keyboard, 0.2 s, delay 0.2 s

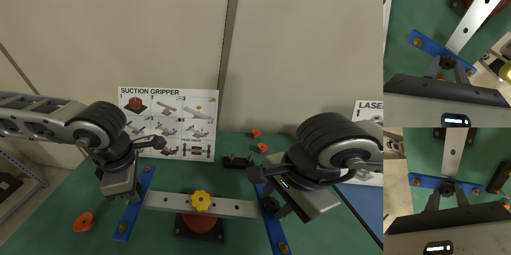R 193 330 130, 0 100 0, -30 0 95, 35. L -146 330 164, 0 100 0, 25 0 -97, 35. Base. Head 5 38. Camera 456, 0 61 79, 100 0 0

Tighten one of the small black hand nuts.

R> x16 L> x15
